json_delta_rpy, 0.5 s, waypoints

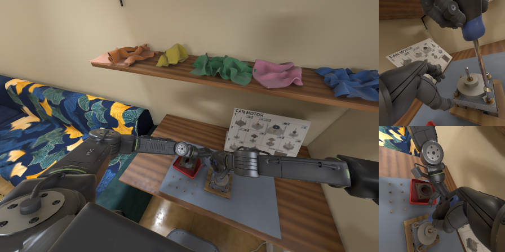R 403 3 248, -5 -2 -100, 76 65 -5, 22, tips 13 20 104, 20 54 106, 6 55 105, -9 36 47, -18 35 43. L 478 29 139, -4 -46 -89, -63 70 -33, 49, tips 13 -8 104, 20 -70 106, 5 -70 105, -8 -34 55, -18 -33 50. Base. Camera 131 27 753, 66 23 -71, 33 -94 0

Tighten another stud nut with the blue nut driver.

{"right": {"position": {"x": -0.8, "y": -0.6, "z": 2.0}, "rotation": {"roll": 0.3, "pitch": 0.2, "yaw": 62.2}, "grip": 0.08, "thumb": {"thumb_x": 1.8, "thumb_y": 10.0, "thumb_z": -2.0}, "index": {"index_x": -1.5, "index_y": -7.9, "index_z": -2.3}, "middle": {"middle_x": 0.2, "middle_y": -4.1, "middle_z": -1.7}, "ring": {"ring_x": 0.0, "ring_y": -0.2, "ring_z": -0.1}, "little": {"little_x": 0.3, "little_y": 0.0, "little_z": 0.0}}, "left": {"position": {"x": 0.1, "y": -0.3, "z": -0.3}, "thumb": {"thumb_x": 0.0, "thumb_y": -0.1, "thumb_z": 0.0}, "index": {"index_x": 0.0, "index_y": -0.2, "index_z": 0.0}, "middle": {"middle_x": 0.0, "middle_y": -0.2, "middle_z": 0.0}, "ring": {"ring_x": 0.0, "ring_y": 0.1, "ring_z": -0.3}, "little": {"little_x": 0.1, "little_y": 0.0, "little_z": 0.1}}, "base": {"forward": 0.0, "left": 0.1, "turn_left": 0.0}}
